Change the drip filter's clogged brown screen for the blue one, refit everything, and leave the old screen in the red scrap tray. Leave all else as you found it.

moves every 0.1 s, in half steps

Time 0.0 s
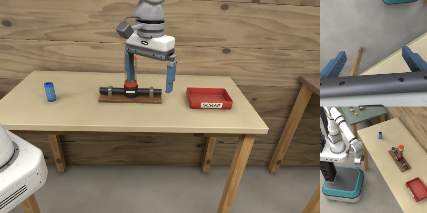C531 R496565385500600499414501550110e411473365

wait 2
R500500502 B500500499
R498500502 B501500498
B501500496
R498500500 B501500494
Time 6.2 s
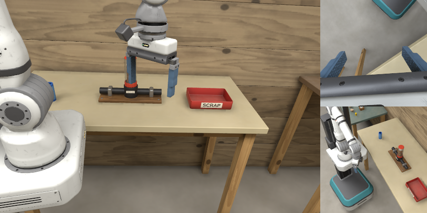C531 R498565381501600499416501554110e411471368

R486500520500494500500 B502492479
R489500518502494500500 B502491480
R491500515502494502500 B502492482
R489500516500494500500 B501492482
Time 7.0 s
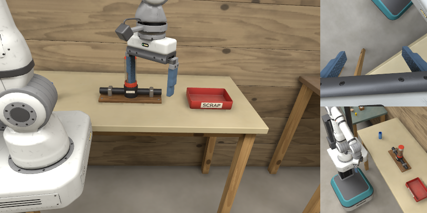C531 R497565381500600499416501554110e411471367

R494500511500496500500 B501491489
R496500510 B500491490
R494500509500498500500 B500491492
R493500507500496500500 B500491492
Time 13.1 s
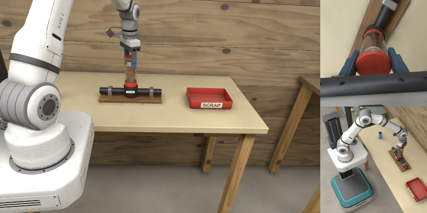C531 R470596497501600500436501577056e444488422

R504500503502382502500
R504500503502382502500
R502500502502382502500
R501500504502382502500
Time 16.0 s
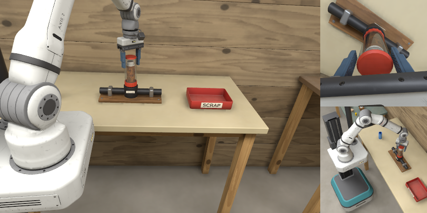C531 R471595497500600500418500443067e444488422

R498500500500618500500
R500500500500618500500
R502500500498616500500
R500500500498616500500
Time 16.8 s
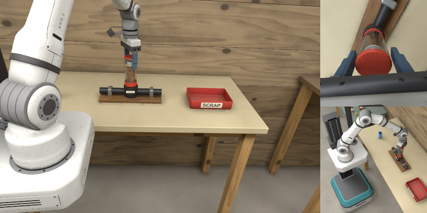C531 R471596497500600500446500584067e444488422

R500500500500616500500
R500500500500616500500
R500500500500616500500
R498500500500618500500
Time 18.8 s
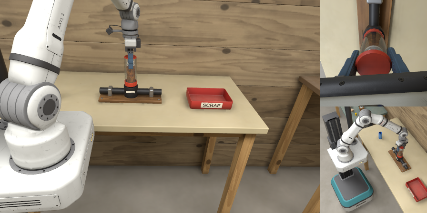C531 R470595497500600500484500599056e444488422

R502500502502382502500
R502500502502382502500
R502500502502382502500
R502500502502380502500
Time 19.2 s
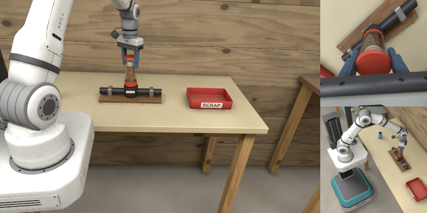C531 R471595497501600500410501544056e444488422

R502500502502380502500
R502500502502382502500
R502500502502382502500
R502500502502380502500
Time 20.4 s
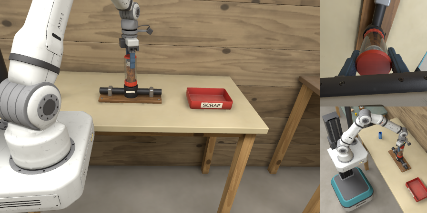C531 R471595497501600500537500407056e444487422

hold
hold
R502500500500498502511
hold
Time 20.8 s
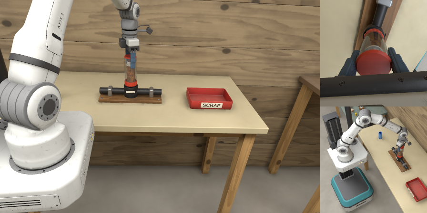C531 R471595497501600500542500409056e444487422

hold
hold
R498500500500508502500
R498500500500548500500
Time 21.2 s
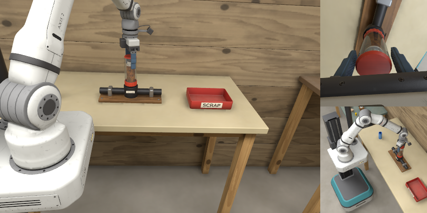C531 R471595497500600500537500407067e444488422

R500500500498590500500
R500500500498612500500
R500500500500616500500
R500500500500616500500
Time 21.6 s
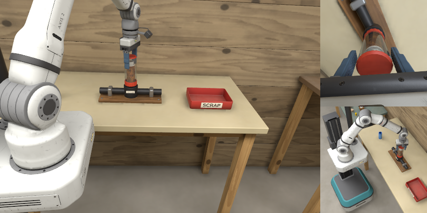C531 R471595497500600500458500409067e444488422

R500498500498616500500
R500500500498616500500
R500500500500616500500
R500500500500618500500
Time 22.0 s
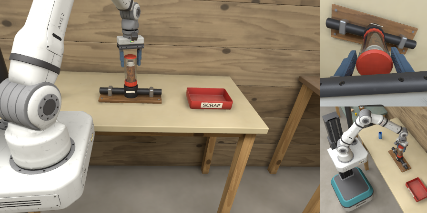C531 R471595497500600500404500472067e444488422

R500498500500618500500
R500500500500616500500
R498500500500616502500
R500500500500616502500
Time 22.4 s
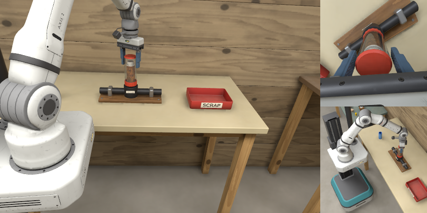C531 R471595497500600500416500554067e444488422

R500500500498618500500
R500500498498618500500
R500500500500616500500
R500498500500616500500
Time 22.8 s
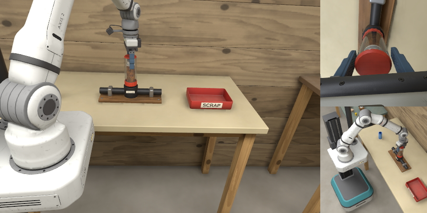C531 R471595497500600500486500599067e444488422

R500498500500616500500
R500500500500616500500
R500500500498618500500
R500500500498618500500
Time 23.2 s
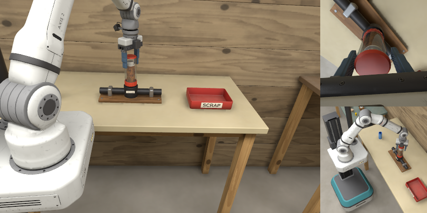C531 R471595497500600500566500575067e444488422

R500500500500608500460
R500500500500568500460
R500498500500526500460
R500500500500504500460
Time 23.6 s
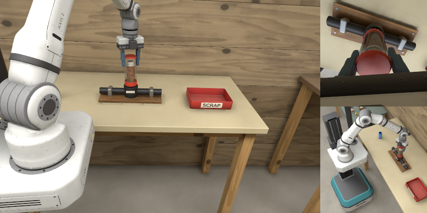C531 R470595497500600500591500542056e444488422

R502500500502500500460
R502500500500500500490
R502500500500492500490
R502500500500452500490
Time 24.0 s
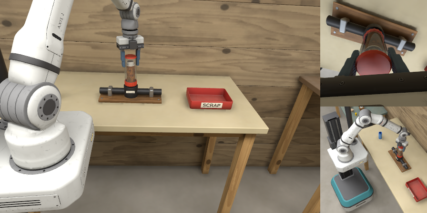C531 R470595497500600500588500547056e444488422

R502500500500408500500
R502500500502386500500
R502500500502382500500
R502500500502380502500
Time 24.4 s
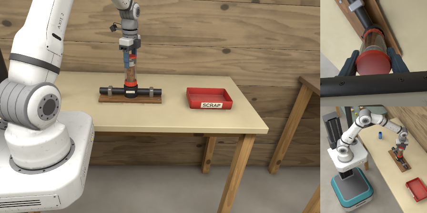C531 R470595497500600500527500596056e444488422

R502500502502380502500
R502500502502380502500
R502500502502380502500
R502500502502382502500
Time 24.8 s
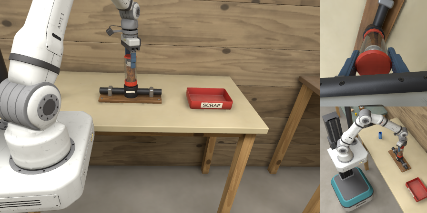C531 R470595497500600500454501589056e444488422

R502500502502382502500
R502500502502380502500
R502500502502380502500
R502500502502382502500
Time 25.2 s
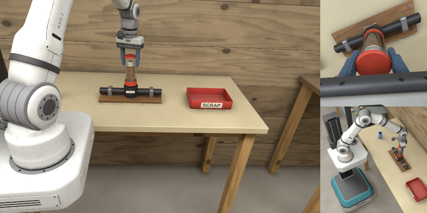C531 R471595497501600500403501523056e444488422

R502500502502382502500
R502500502502380502500
R502500502502380502500
R502500502500380502500
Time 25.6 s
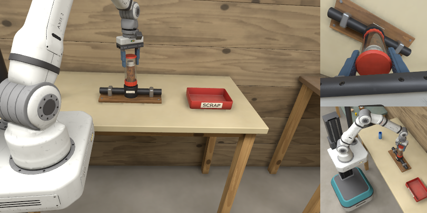C531 R471595497501600500425501433056e444487422

R502500502500382502500
R502500502500382502500
R502500502500380502500
R502500500500380502500
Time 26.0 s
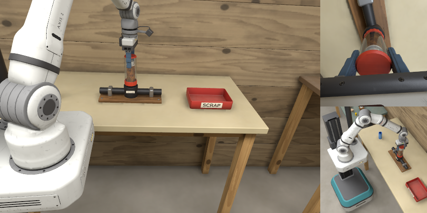C531 R471594497501600500502500400056e444487422

R502500500500390502500
R502500500500428502500
hold
hold
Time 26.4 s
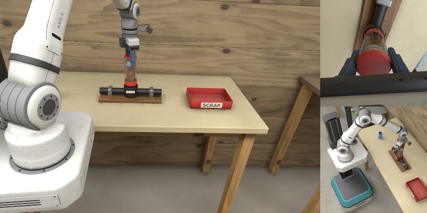C531 R471594497501600500542500409056e444487422

hold
R502500500500498502511
hold
hold
hold
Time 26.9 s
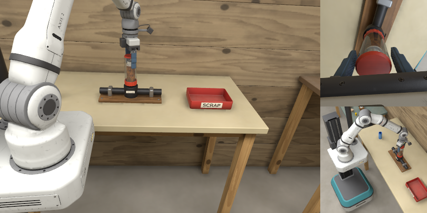C531 R471595497500600500542500409067e444487422

R498500500500524500500
R500500500498570500500
R500498500498604500500
R500500500500614500500
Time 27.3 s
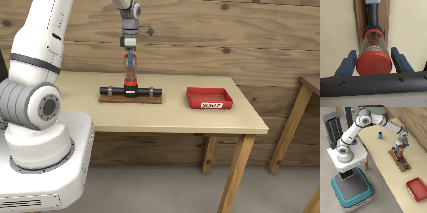C531 R471594497500600500500500400067e444488422

R498500500500616500500
R500500500500616500500
R500498500498616500500
R500500500498616500500
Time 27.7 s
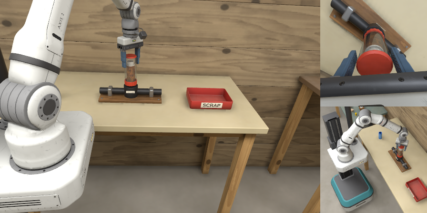C531 R471594497500600500425500434067e444487422

R500500500500616500500
R500500500500616500500
R500498500500616500500
R500500500500616500500
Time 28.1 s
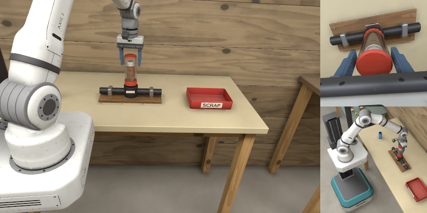C531 R471594497500600500401500513067e444488422

R500500500500616500500
R500500500500616502500
R500500500500616502500
R500500500498616500500
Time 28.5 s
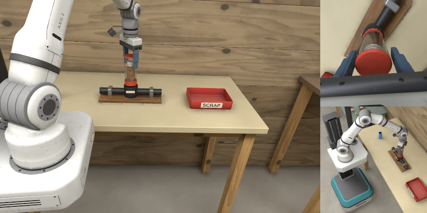C531 R471594497500600500436500577067e444488422

R500500500498616500500
R498498500500616500500
R500500498500616500500
R500500498500614500500
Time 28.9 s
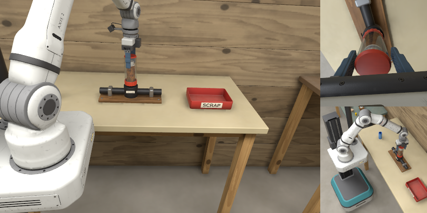C531 R471594497500600500526500597067e444487422

R500500500498616500500
R500498500498616500500
R500500500500616500500
R500500500500616500500
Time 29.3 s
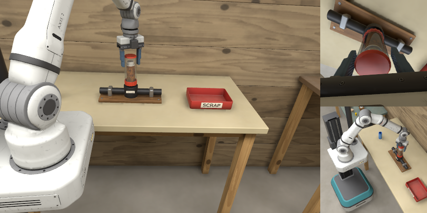C531 R471594497500600500590500544067e444488422

R500500500500590500460
R500500500500544500460
R500500500500512500460
R502498500500502500460
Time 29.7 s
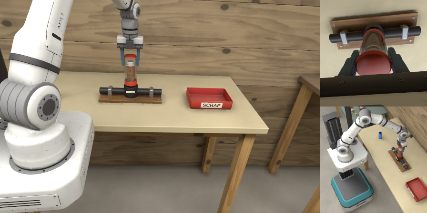C531 R470595497500600500600500505056e444487422

R502498500500500500490
R502498500500498500490
R502498500500472500490
R502498500500428500500
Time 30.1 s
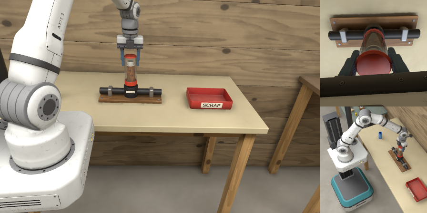C531 R470595497500600500598500518056e444487422

R502498500500396500500
R502498500500384500500
R502498500502382500500
R502498500502382500500
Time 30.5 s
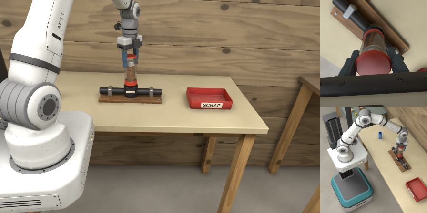C531 R470594497500600500554500584056e444487422

R502498500502382500500
R502498500502382500500
R502498502502382500500
R502498502502382502500
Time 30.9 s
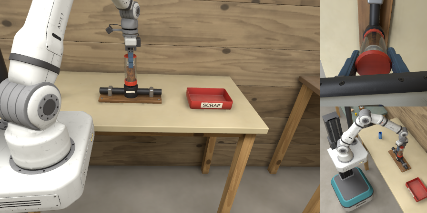C531 R470594497500600499482501598056e444487422

R502498502502382502500
R502498502502382502500
R502498502502380502500
R502498502502380502500
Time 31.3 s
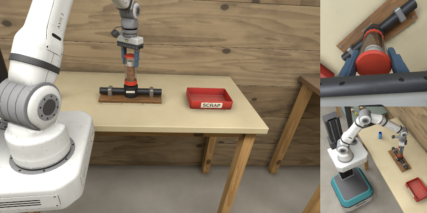C531 R470594497501600499409501542056e444487422

R502498502502382502500
R502498502502382502500
R502498502502382502500
R502498502502382502500
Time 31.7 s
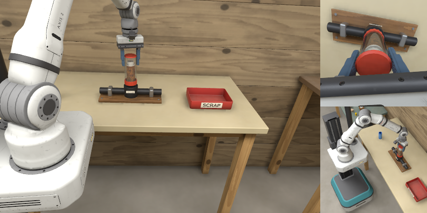C531 R471594497501600500405501469056e443487422

R502498502502382502500
R502498502502382502500
R502498502500382502500
R500498502500382502500
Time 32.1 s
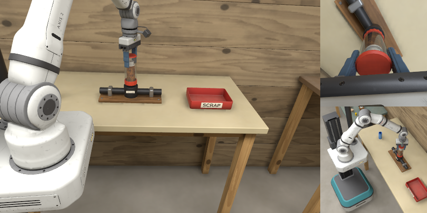C531 R471594497501600500470501405056e443487422

R500500502500382502500
R500500500500382502500
R500496500502408502500
R500490500502454500500
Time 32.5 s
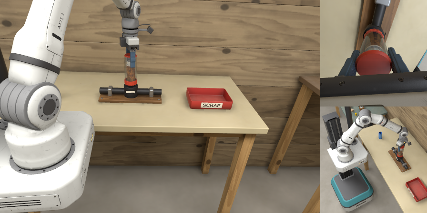C531 R471594497500600500541500409056e444487422

R500488500500488500500
hold
hold
hold
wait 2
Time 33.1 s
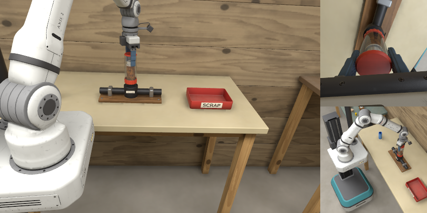C531 R471593497500600500543500410056e444487421

R500472500
R500442498500504500500
R498416498500528500500
R498408498500556500500
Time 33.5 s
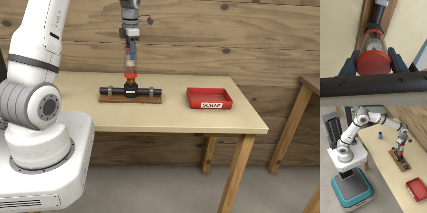C531 R471582497500600500535500406056e442484417

R500406500500586500500
R499410496500604500500
R489424480498612500500
R476444459498614502500
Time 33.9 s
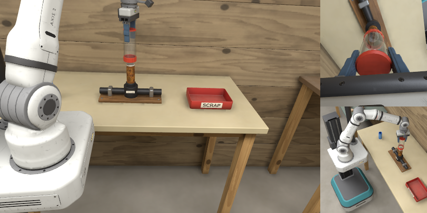C531 R470564496500600500465500406056e440480411

R460478434500612500500
R451512417498612500500
R452548415498612502500
R458572426498612502500
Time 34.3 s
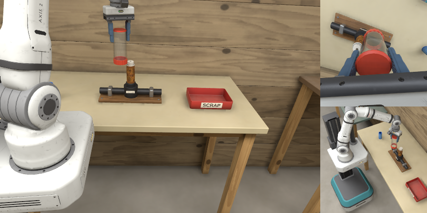C531 R461565480500600500408500462056e434474396

R467592442498612500500
R473602455498612500500
R479610466500614500500
R486612475500612500500
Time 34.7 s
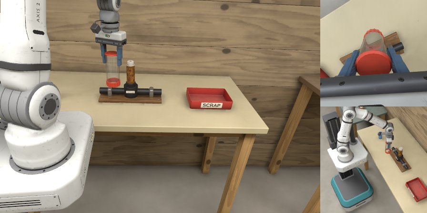C531 R455587469500600500409500542056e433474396

R492608485500596500500
R495604491500574500500
R497584495500542500500
R498558498
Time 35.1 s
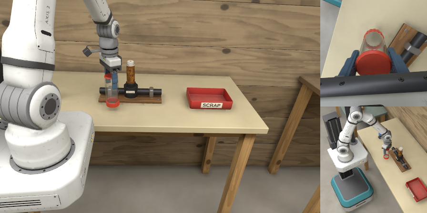C531 R454608467500600500444500583056e436479408

R500538500500502500500
R500526500
R500514500
hold
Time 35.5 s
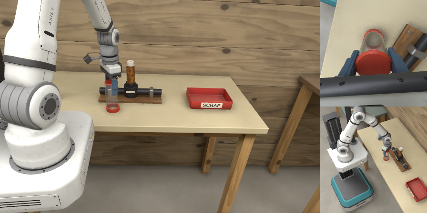C531 R453614467500600500445500584056e437481412

hold
R500506500500500500511
hold
hold
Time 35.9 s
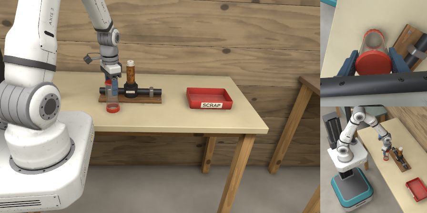C531 R454614467500600500445500584063e438481412

hold
hold
hold
R500484500500514500500
